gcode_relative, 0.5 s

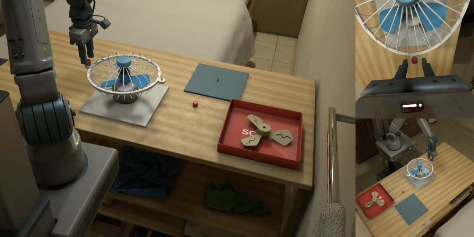R 506 112 151, 1 0 -100, -100 5 -1, 38. Base. Camera -529 -447 816, 76 17 -63, 24 -97 4

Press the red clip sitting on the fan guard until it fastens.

G91 G1 X0.7 Y-0.4 Z4.9 A0.0 B0.0 C0.0 S0.0
